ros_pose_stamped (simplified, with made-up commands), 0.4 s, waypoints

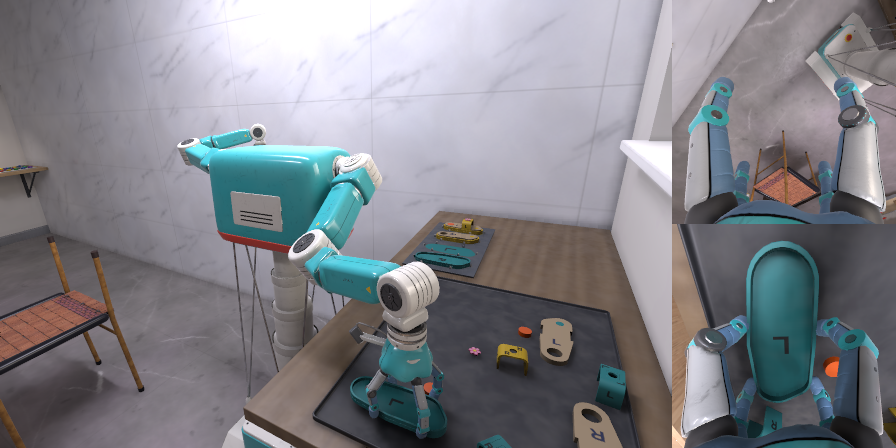R -412 -561 30, 0 0 -100, 71 -71 0, 92, tips 0 -54 124, 49 0 123, 0 52 123, -55 0 123. L 339 376 188, 0 0 -100, 0 -100 0, 126, tips 0 73 123, 73 0 123, 0 -73 123, -73 0 123. Base. Camera -852 -707 509, 81 48 -33, 50 -87 -5
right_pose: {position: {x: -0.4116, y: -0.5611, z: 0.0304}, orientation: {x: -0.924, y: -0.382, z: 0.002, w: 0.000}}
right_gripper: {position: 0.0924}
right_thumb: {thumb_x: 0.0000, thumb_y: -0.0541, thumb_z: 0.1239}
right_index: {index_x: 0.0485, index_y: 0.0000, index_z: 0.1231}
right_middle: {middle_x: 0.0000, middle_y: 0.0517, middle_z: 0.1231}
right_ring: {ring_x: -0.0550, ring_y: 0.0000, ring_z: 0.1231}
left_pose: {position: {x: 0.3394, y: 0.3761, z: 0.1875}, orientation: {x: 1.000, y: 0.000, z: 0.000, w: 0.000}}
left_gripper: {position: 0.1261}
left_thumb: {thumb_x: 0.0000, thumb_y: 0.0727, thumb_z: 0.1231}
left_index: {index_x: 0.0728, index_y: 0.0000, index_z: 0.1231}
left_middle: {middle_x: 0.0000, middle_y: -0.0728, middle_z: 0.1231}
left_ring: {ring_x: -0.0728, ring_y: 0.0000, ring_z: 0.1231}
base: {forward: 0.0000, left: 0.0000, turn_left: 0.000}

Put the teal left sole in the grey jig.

right_pose: {position: {x: -0.3496, y: -0.5933, z: 0.0805}, orientation: {x: -0.924, y: -0.383, z: 0.002, w: 0.000}}
right_gripper: {position: 0.0775}
right_thumb: {thumb_x: 0.0000, thumb_y: -0.0456, thumb_z: 0.1242}
right_index: {index_x: 0.0310, index_y: 0.0000, index_z: 0.1211}
right_middle: {middle_x: 0.0000, middle_y: 0.0319, middle_z: 0.1219}
right_ring: {ring_x: -0.0342, ring_y: 0.0000, ring_z: 0.1229}
left_pose: {position: {x: 0.3397, y: 0.3763, z: 0.1874}, orientation: {x: 1.000, y: 0.000, z: 0.000, w: 0.000}}
